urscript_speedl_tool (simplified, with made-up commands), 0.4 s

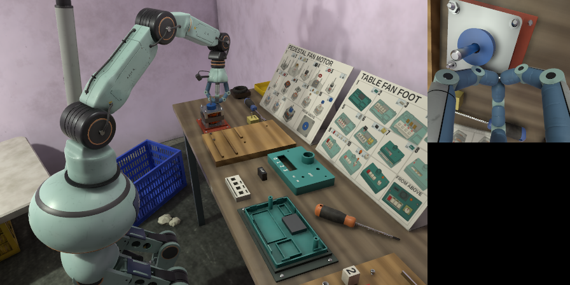R -38 551 1290, -11 98 -19, 0 19 98, 4, tips 0 -9 133, 10 5 133, -8 4 133. Base. Camera 633, -5 50 87, 100 9 0

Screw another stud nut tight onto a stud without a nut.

speedl(in_tool([0.002, -0.003, -0.002, 0.00, 0.00, 0.00]), a=5)
rq_move(255)
set_thumb([0.000, -0.012, 0.015])
set_index([0.020, 0.009, 0.022])
set_middle([-0.017, 0.009, 0.018])
set_base([0.000, 0.000, 0.000])
